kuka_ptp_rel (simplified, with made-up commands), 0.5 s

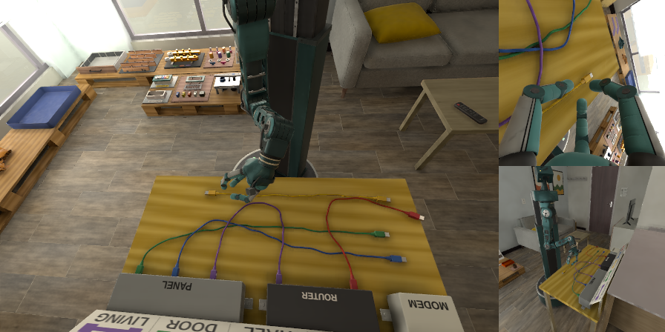R joints -50 -14 132 -30 -86 138, 356 70 64, 50 -61 -62, -47 -79 40, 30, tips 0 -24 152, 20 11 152, -20 12 152. Torso joints 568. Base. Camera 574 367 684, -42 -39 -82, -57 82 -10

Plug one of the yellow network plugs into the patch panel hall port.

PTP_REL {A1 3.59, A2 -0.09, A3 -2.36, A4 -1.86, A5 1.09, A6 3.69}
